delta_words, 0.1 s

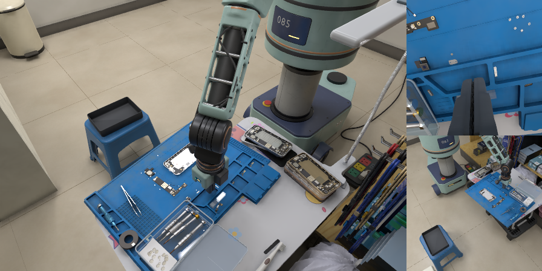R 11 652 422, 0 100 0, 69 0 73, 1. Camera 1083, -1 71 70, 100 1 0

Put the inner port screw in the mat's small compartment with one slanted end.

R left 1 down 10 away 1 close 1
